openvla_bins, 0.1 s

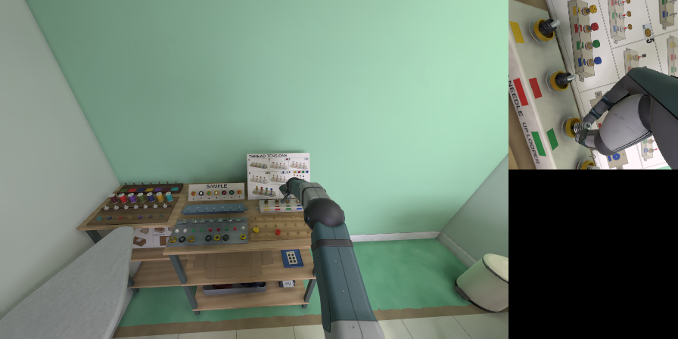R 202 173 1026, 34 70 63, -43 -47 77, 3, tips 15 33 124, 16 57 125, 6 45 62. Camera 764, 0 -85 -52

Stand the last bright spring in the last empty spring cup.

128 129 129 128 128 128 1 128 128 128 128 128 128 128 128 128
